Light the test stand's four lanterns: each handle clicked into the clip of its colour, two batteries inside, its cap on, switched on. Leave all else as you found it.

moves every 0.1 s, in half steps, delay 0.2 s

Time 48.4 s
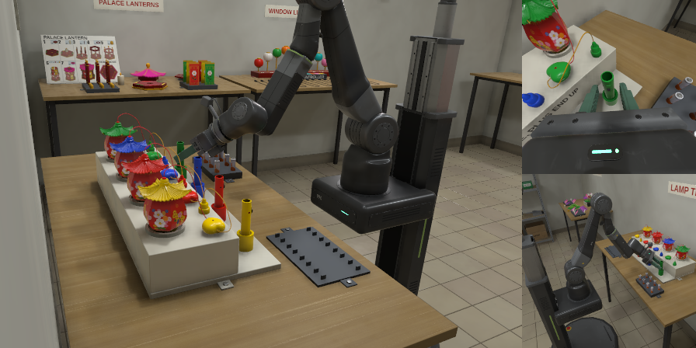C520 R448598542423559524530500595038e535486552

R509492498
R518486497
R528482496501494494500
R534482499502488486500
R533488507503482475500
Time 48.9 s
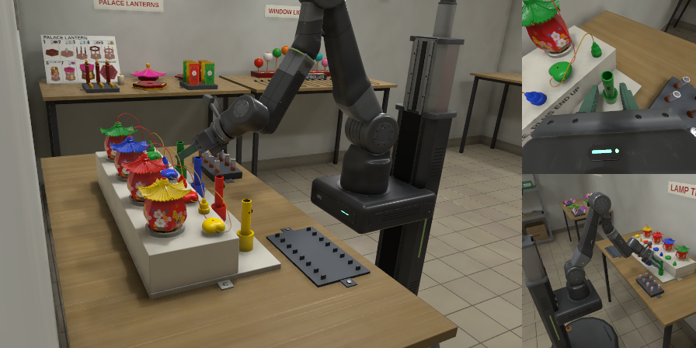C520 R451596541423560524529500596038e539484553

R530496512504476466486
R524498515503476468500
R520498513502478470500
R519498511502480473500
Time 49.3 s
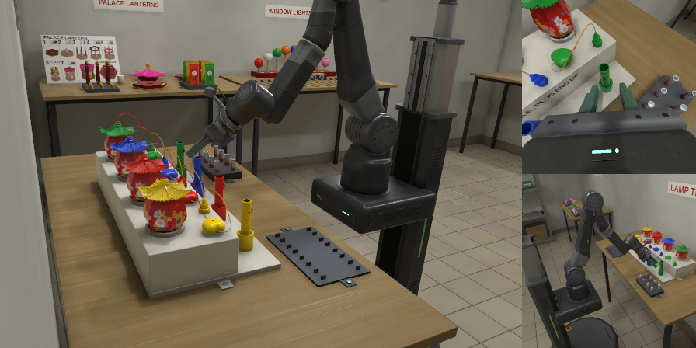C520 R457594543434574514514494599038e548479557

R520500510503482475500
R521500511505482474500
R523500513505480471500
R527500515504476466500
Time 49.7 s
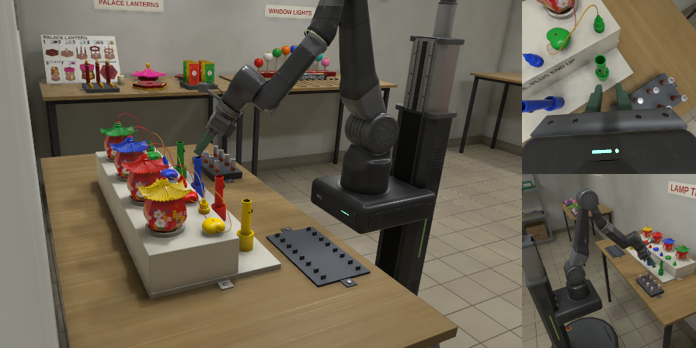C520 R461594545448585506498491600024e552478558

R531500517504472462500
R531498517504470459500
R532496518504470459500
R531498517504472462500
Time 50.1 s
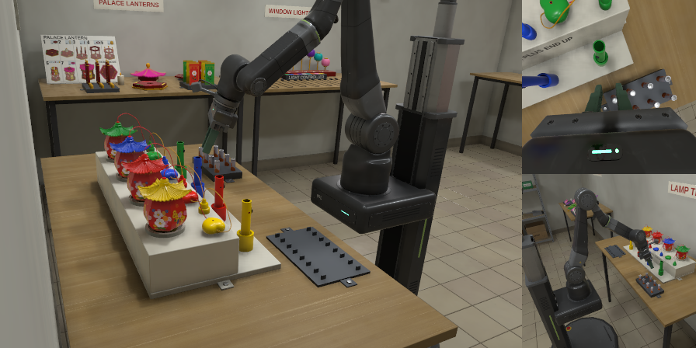C520 R467594548470596501477492597024e552477559

R525502516504474466500
R517510512503482478500
R510518507503492488500
R508518504501496494500
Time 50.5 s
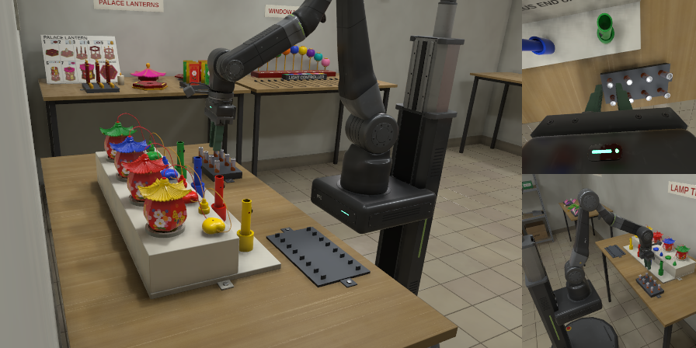C520 R472594551496600499457499590024e547479560

R504512502
hold
hold
hold
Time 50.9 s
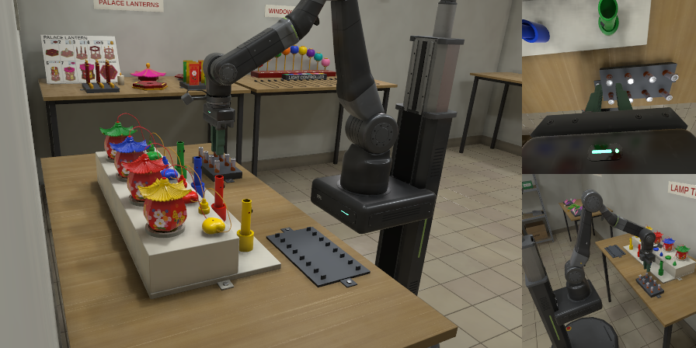C520 R473597552500600500454500589024e545480559

R500514500
R501528502
R501534502
R501528502500500500476
R503518500
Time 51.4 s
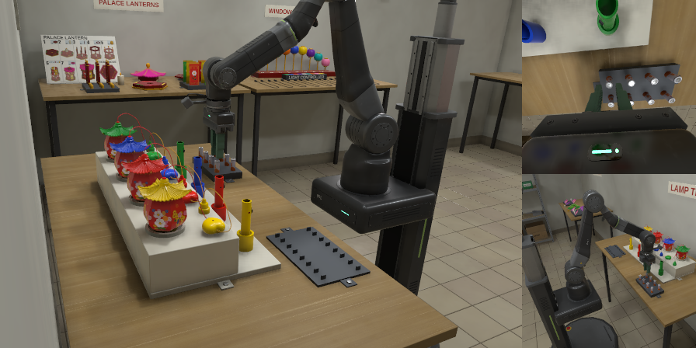C520 R473601552500600500454500589024e542482558

R502508499
hold
hold
hold
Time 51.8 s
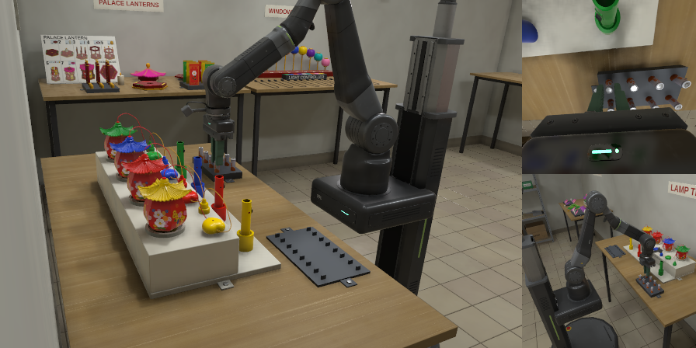C520 R473605552500600500454500589013e540482558

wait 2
R501492502
R501482502
R500464500500500503500
R495446496499500506500
R481432492494500515500
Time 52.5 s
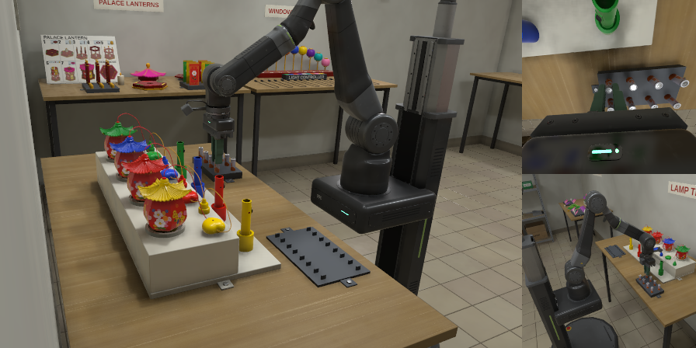C520 R473603552500600500454500589013e541482558

R466424486487500525500
R454424480481500535500
R445426477478500540500
R445432477478500540500
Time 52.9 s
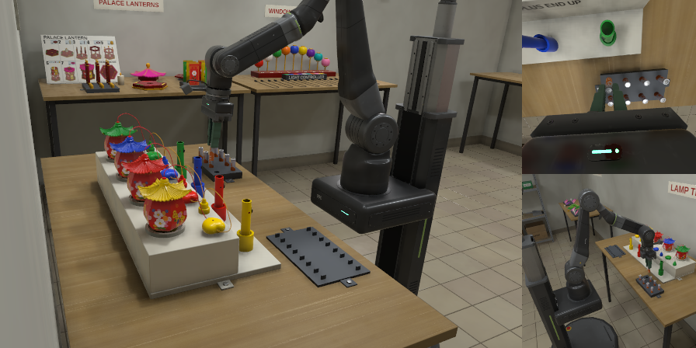C520 R467587550486599493454500589013e553477562

R451442479481500537500
R466468486485500527500
R481492492492500516500
R492506496
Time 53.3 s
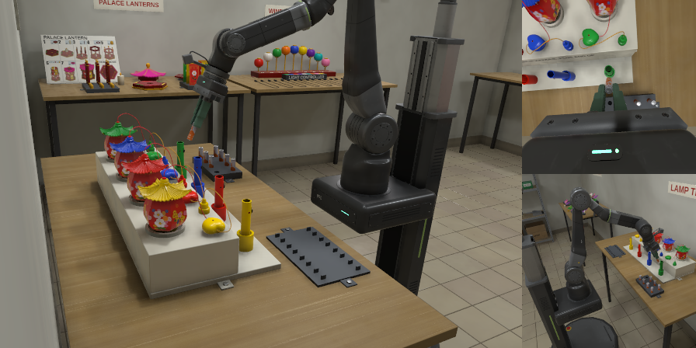C520 R456574545460589479454500589013e559475565

R499510498
R503506500
hold
hold
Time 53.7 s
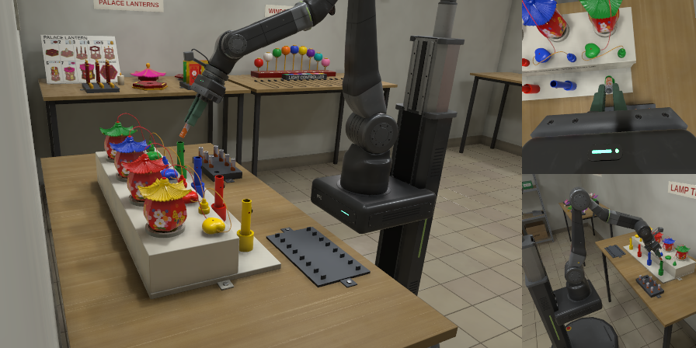C520 R454575545456587478454500589013e558475565

hold
R499504498498500501508
R495510496497500502500
R495512496
